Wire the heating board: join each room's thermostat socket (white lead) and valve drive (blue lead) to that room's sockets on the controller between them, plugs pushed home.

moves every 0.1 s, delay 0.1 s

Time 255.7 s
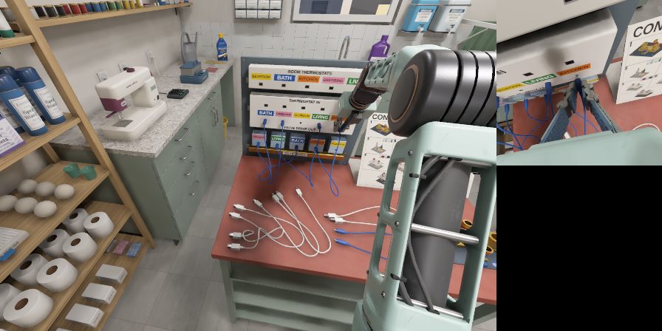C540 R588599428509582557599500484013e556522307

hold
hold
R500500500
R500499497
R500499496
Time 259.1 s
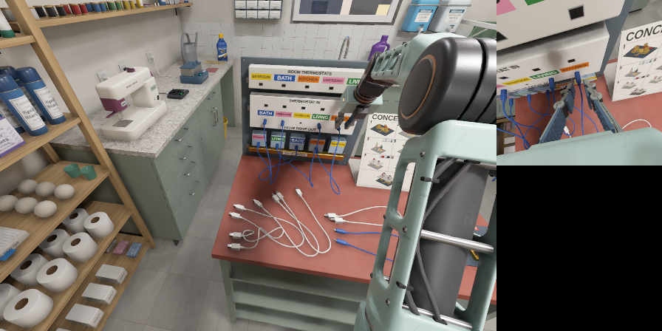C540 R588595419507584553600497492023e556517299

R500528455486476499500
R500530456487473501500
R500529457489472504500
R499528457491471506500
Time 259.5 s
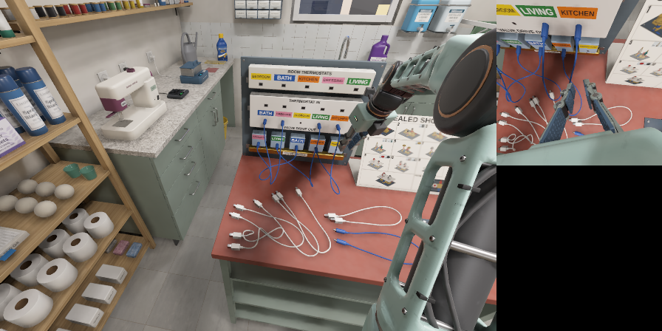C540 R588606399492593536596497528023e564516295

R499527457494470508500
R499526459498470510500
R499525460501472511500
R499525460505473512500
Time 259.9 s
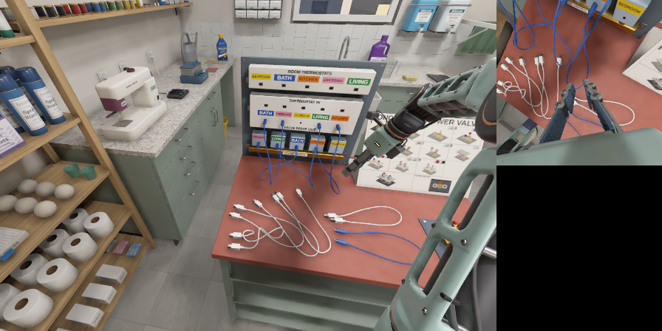C540 R587618381468592522574510567023e576520292

R499526460508474512500
R501527461510477512500e530513490
R501529462511479512500
R501528466511483510500
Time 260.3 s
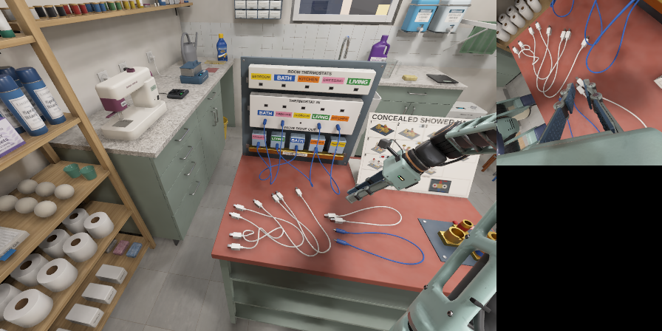C540 R587630363445582517543510590023e590526287

R501526469510487508500
R499523479507492505500
R497521489504495502500
R497513496
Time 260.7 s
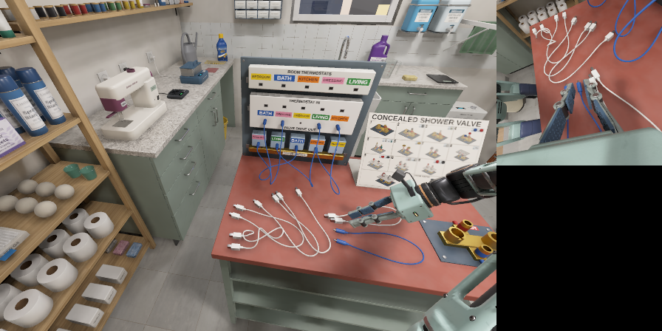C540 R587641352434573517526501597023e599532284

R499504499
R500501500500500500500
hold
hold
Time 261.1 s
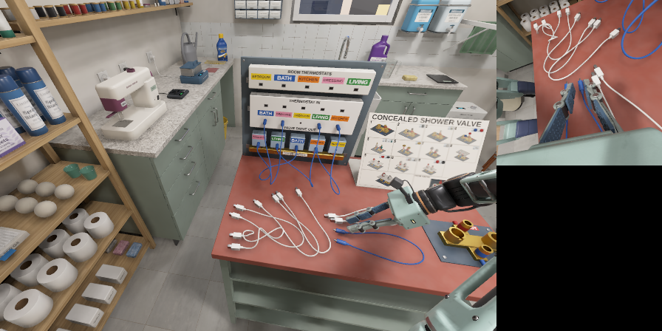C540 R587643351434573517524500597023e600533284

R495511501499502496497
R491522502499504493500
R490523502499503495500
R494518502
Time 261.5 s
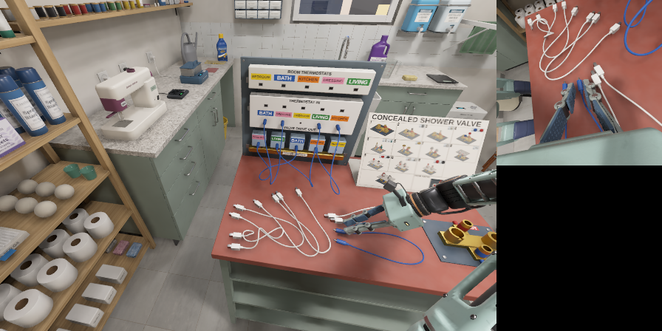C540 R584649352438577518528500596020e599532286

R498511501
R499504500500500499500
hold
hold
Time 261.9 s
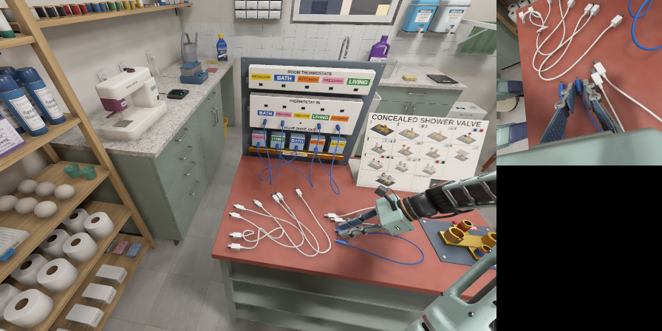C540 R583652352440578518528499596020e599533287

R500502500500500500490
R500502500500500500490
R500502500499500500490
hold
R500502499500500500500
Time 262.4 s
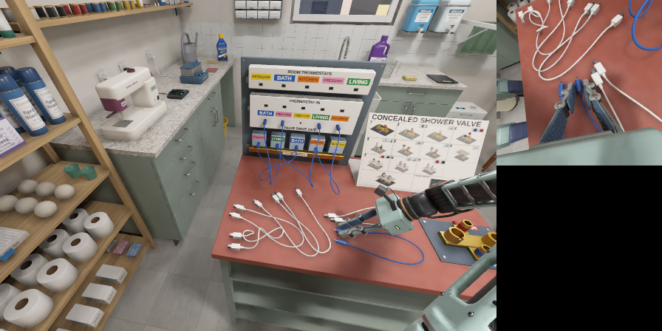C540 R583652352440578518528500596020e599533287

hold
R500502499499500500483
hold
R500501500500500500500
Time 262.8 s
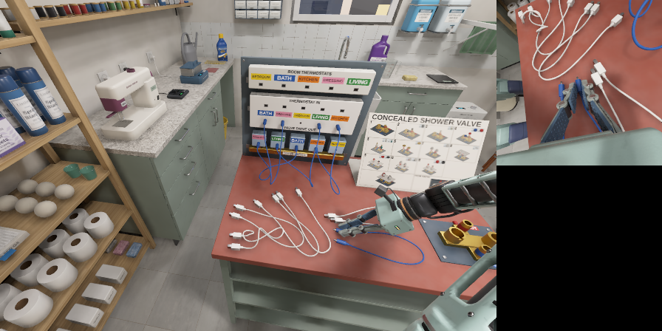C540 R583652352440578518528500596013e599533287

hold
hold
hold
hold
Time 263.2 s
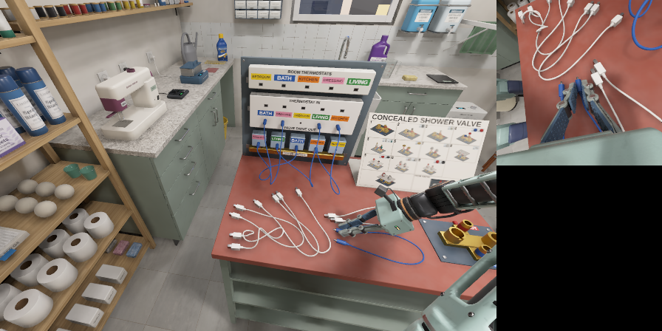C540 R583652352440578518528499596013e599533287

hold
hold
hold
R500485500
R501469503500501500500
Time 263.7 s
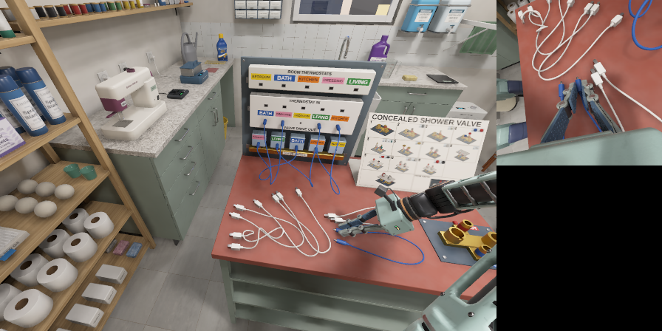C540 R583650352439577518528499596013e598532286

R505463516499508502500
R510466532497516505500
R513471542496522507500
R513474545496527508500
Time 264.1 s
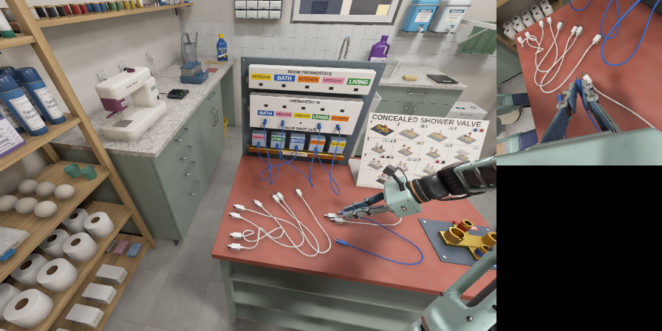C540 R587635364440575528548506588013e594528285

R511476544495530508500
R511477542495531508500
R510479541495531508500
R510481542495531509500
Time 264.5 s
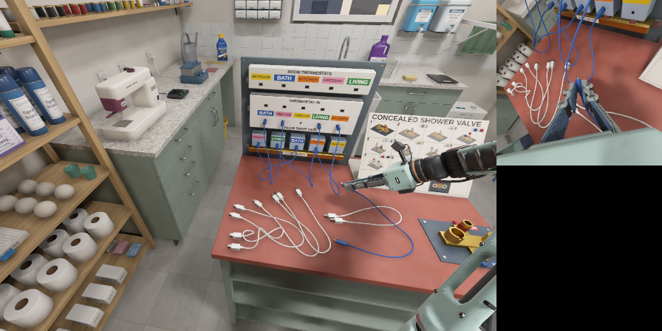C540 R592625383448571548580520557013e590526287

R508485545495531509500
R507490546495531508500
R504497548495530507500
R503502548496527507500
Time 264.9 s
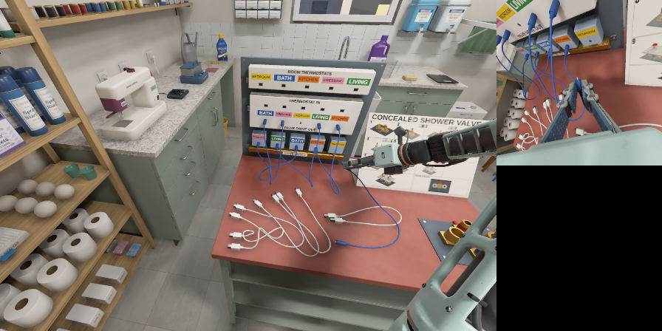C540 R595621403465570562593535514013e585525294

R501507545497523506500
R501510540497518504500
R501514530498512502500
R502517520499507501500
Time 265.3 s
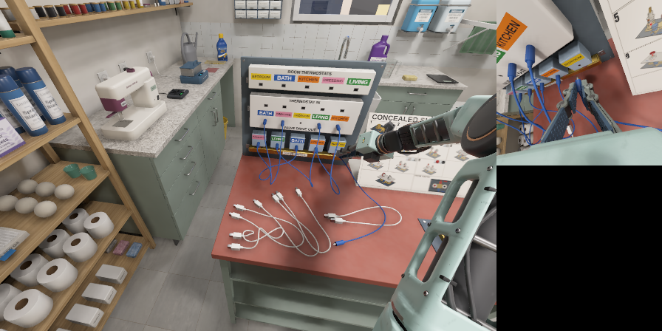C540 R595625420477571567590542487013e580531304

R502511510
hold
hold
R499501499
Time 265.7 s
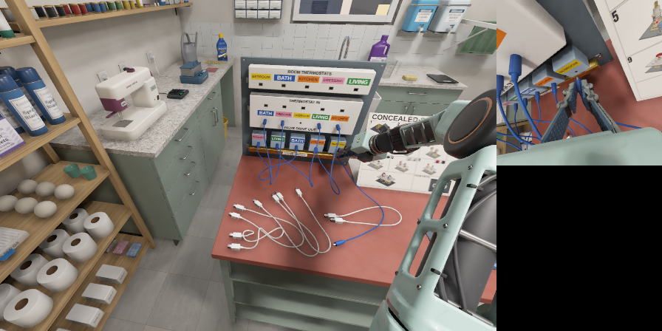C540 R596627423478571567589542484013e581533306

R500501501
R501501505502501500500
R502501509503501500500
R502502510502501500500
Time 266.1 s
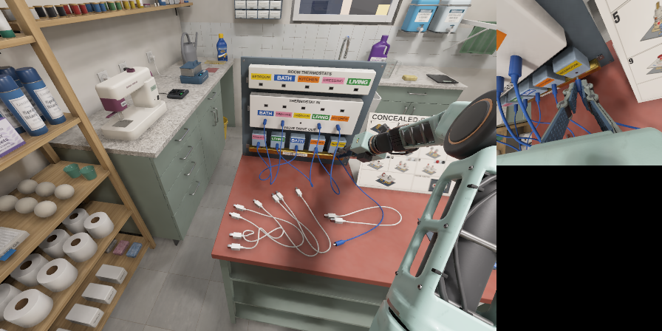C540 R596628425479569569589542485013e582534307

R501501510
R500500506501500499500
hold
hold
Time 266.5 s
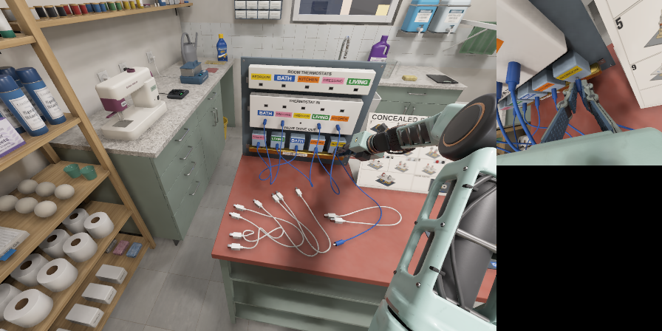C540 R596628427480569569590542485013e582535308

R501500508499500500500
R502500513
R501501513499500500500
R501501511
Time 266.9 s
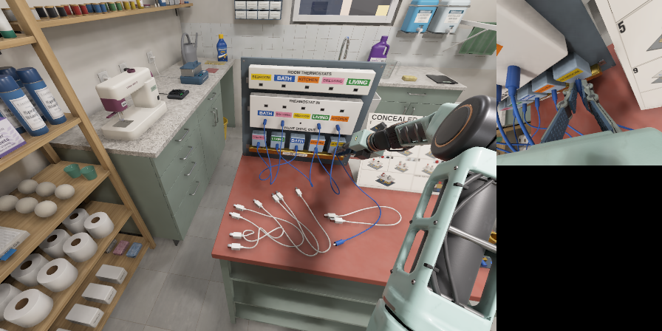C540 R597628429478571567589542485013e581537312

hold
R501500510
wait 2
R501500505
R500500501
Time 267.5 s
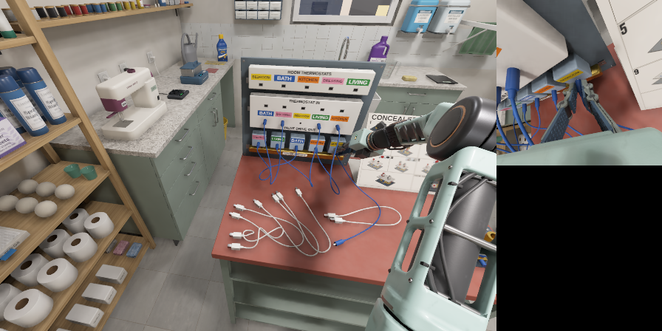C540 R596628429478571567589542484013e580537311

R500500500502501500500
hold
hold
R500500499498499501500
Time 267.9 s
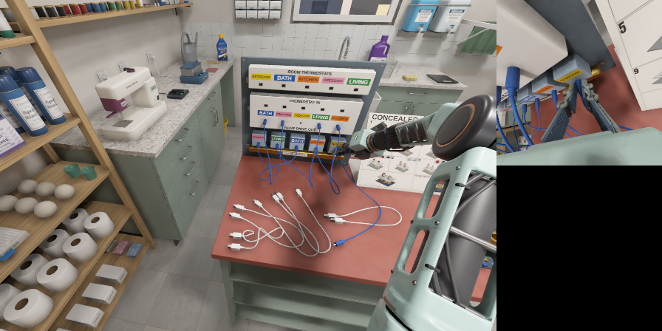C540 R596628428479570568589542484013e581536310

R500500499497498501500
R500501504498498500500
R501501509499499500500
R502500512497498501500
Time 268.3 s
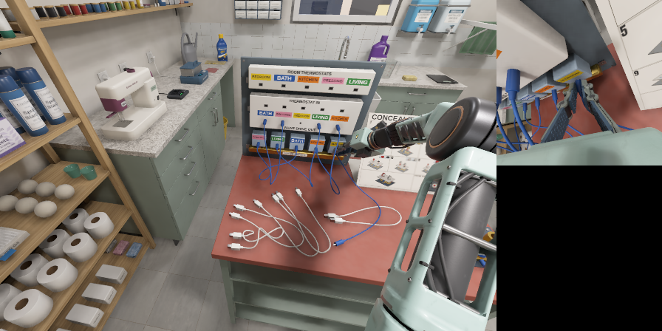C540 R597628430476573564589543486013e580539313

R502500512496498501500
R501501510499500500500
R500502510505503498500
R500504509509505498500
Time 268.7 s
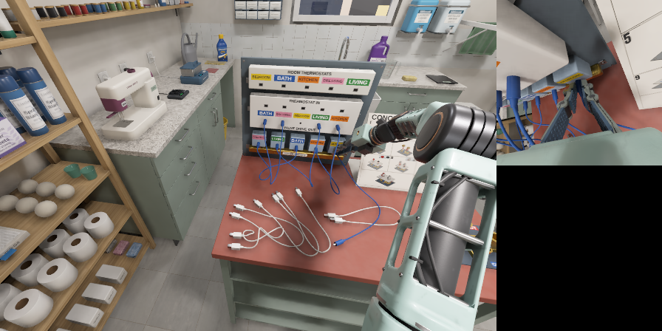C539 R597628430475574562589543485013e580540315

R499505509510505498500
R499505509507504499500e504497495
hold
R499503505498499500500
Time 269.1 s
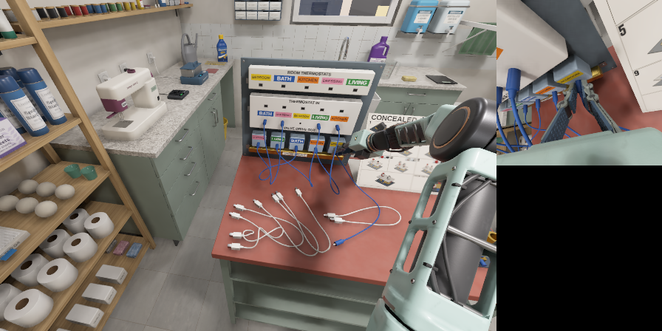C539 R597628430478569569589543485013e581538312

R499501501496498500500
R499501499497499500500
hold
hold
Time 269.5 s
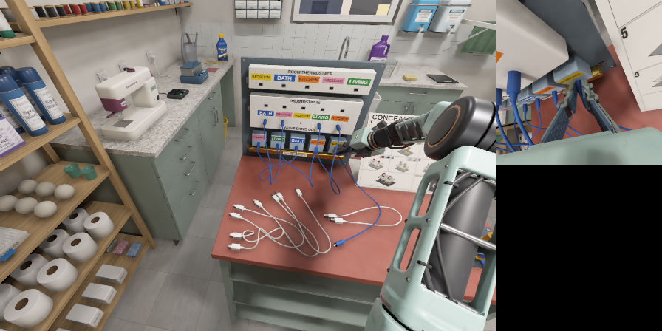C540 R597628429477571566589542485013e579537312

R499502498502500500500
R498503497504501500500
R499503502503501500500
R500502509499500500500
